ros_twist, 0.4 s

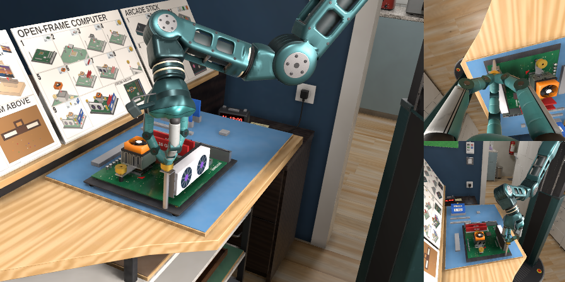R 495 109 145, 0 0 -100, 29 -96 0, 0, tips 0 -8 153, 7 4 153, -6 4 153. Base. Camera 478 946 563, -8 -91 -41, -100 5 7

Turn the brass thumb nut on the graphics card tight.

twist: {linear: {x: -0.001, y: 0.000, z: -0.005}, angular: {x: 0.01, y: 0.01, z: -1.60}}
gripper: {position: 0.011}
thumb: {thumb_x: 0.000, thumb_y: 0.034, thumb_z: -0.021}
index: {index_x: -0.043, index_y: -0.021, index_z: -0.031}
middle: {middle_x: 0.041, middle_y: -0.022, middle_z: -0.032}
cmd_vel: {linear: {x: 0.000, y: 0.000}, angular: {z: 0.000}}
